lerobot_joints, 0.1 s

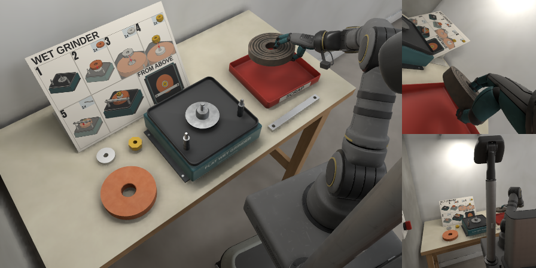R joints 33 33 -4 98 81 60 -122, 541 -149 124, 35 24 -90, 76 50 43, 41, tips 13 16 103, 19 70 105, 6 70 105. Torso joints 503. Base. Camera -126 464 881, 52 -25 -81, -42 -91 2
{"j1.pos": 33.4, "j2.pos": 33.0, "j3.pos": -4.4, "j4.pos": 97.6, "j5.pos": 80.6, "j6.pos": 60.2, "j7.pos": -122.2, "grip.pos": 51, "thumb_x.pos": 12.7, "thumb_y.pos": 16.3, "thumb_z.pos": 102.8, "index_x.pos": 19.0, "index_y.pos": 69.9, "index_z.pos": 105.2, "middle_x.pos": 5.9, "middle_y.pos": 69.8, "middle_z.pos": 105.3, "t1.pos": 503.1, "forward.pos": 0.0, "left.pos": 0.0, "turn_left.pos": 0.0}

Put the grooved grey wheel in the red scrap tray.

{"j1.pos": 34.3, "j2.pos": 33.3, "j3.pos": -4.6, "j4.pos": 97.8, "j5.pos": 83.2, "j6.pos": 58.5, "j7.pos": -122.8, "grip.pos": 32, "thumb_x.pos": 15.6, "thumb_y.pos": 45.5, "thumb_z.pos": 94.8, "index_x.pos": 18.6, "index_y.pos": 52.1, "index_z.pos": 102.9, "middle_x.pos": 4.5, "middle_y.pos": 50.1, "middle_z.pos": 98.5, "t1.pos": 503.4, "forward.pos": 0.0, "left.pos": -0.1, "turn_left.pos": 0.0}
